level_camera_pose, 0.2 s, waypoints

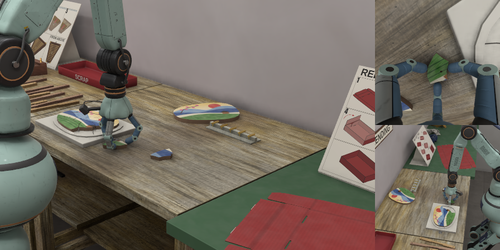R -200 653 1580, 0 100 0, 27 0 96, 45, tips 0 -31 133, 27 15 133, -27 15 133. Base. Camera 660, 0 35 94, 100 -1 0
R450663645500600500527500596045t500500500i500500500m500500500 B500500500

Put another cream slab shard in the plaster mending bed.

R450663645500600500527500596037t500503500i496497500m503497500
